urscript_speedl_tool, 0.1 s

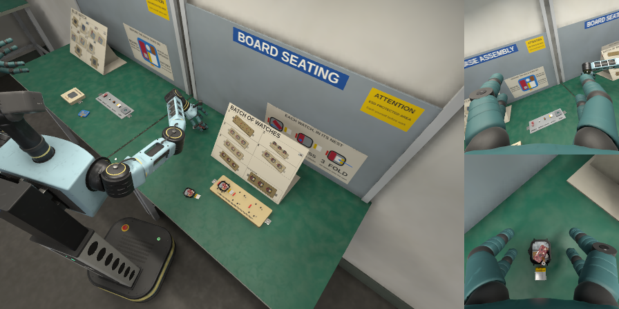R -153 1021 976, 59 80 4, 8 0 -100, 83, tips 19 -49 131, 19 50 131, -19 50 131, -19 -50 131. L -865 596 933, 80 7 59, 56 28 -78, 112, tips 19 66 131, 19 -66 131, -19 -66 131, -19 66 131. Base. Camera 1891, 0 81 59, 100 0 0

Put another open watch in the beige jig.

speedl(in_tool([-0.033, -0.001, 0.051, 0.00, 0.00, 0.00]), a=5) # right
rq_move(117) # right
set_thumb([0.000, 0.020, 0.002]) # right
set_index([0.000, -0.011, 0.001]) # right
set_middle([0.000, -0.021, 0.001]) # right
set_ring([0.000, 0.021, 0.001]) # right
speedl(in_tool([0.000, 0.000, 0.000, 0.00, 0.00, 0.00]), a=5) # left
rq_move(0) # left
set_thumb([0.000, 0.000, 0.000]) # left
set_index([0.000, 0.000, 0.000]) # left
set_middle([0.000, 0.000, 0.000]) # left
set_ring([0.000, 0.000, 0.000]) # left
set_base([0.000, 0.000, 0.00])
